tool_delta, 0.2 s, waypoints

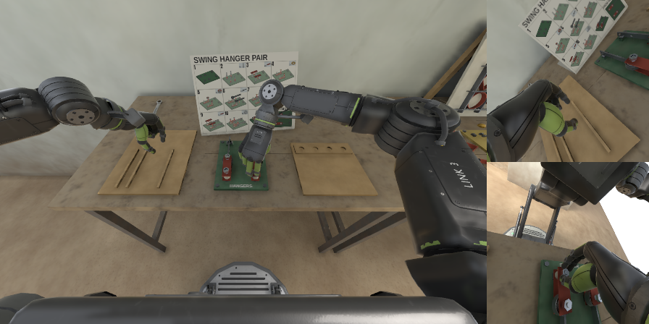R 44 411 314, -2 100 -2, -46 -3 -89, 12, tips 15 34 124, 24 59 125, 6 62 125, -10 40 62, -21 39 56. L -265 350 366, 0 100 0, -26 0 -97, 22, tips 15 -21 124, 15 -72 125, 7 -44 74, -10 -40 66, -21 -39 59. Base. Head 0 50. Camera 463, 0 77 64, 100 0 0

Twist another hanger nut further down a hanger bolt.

R500501500501497587488t501506498i500498500m500495498r500500497l500501497 L501500500500500500499t500500500i500501500m500500500r500500500l500500500 B500500500
